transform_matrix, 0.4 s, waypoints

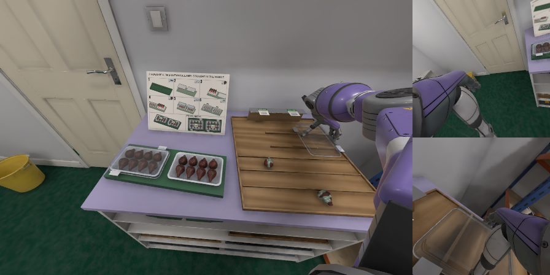R 284 -779 825, 0 1 -100, -61 -79 0, 96, tips 15 -19 119, 21 110 121, 4 111 123, -12 110 120. L 349 471 1112, 0 0 -100, -100 0 0, 96, tips 15 12 123, 21 -106 124, 4 -106 125, -13 -107 122. Base. Head -34 42. Camera 166 -47 1282, 61 -42 -68, -56 -83 0
right matrix: 0.790 -0.613 -0.003 0.284 -0.613 -0.790 0.005 -0.779 -0.006 -0.002 -1.000 0.825; gripper: 0.096; thumb: 0.015 -0.019 0.119; index: 0.021 0.110 0.121; middle: 0.004 0.111 0.123; ring: -0.012 0.110 0.120
left matrix: 0.001 -1.000 0.004 0.349 -1.000 -0.001 -0.002 0.471 0.002 -0.004 -1.000 1.112; gripper: 0.096; thumb: 0.015 0.012 0.123; index: 0.021 -0.106 0.124; middle: 0.004 -0.106 0.125; ring: -0.013 -0.107 0.122
base: 0.000 0.000 0.000
head: -0.600 0.741

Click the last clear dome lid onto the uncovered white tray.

right matrix: 0.812 -0.584 -0.004 0.288 -0.584 -0.812 0.003 -0.766 -0.005 0.000 -1.000 0.875; thumb: 0.014 -0.014 0.121; index: 0.021 0.106 0.123; middle: 0.004 0.108 0.124; ring: -0.012 0.108 0.121
head: -0.598 0.741
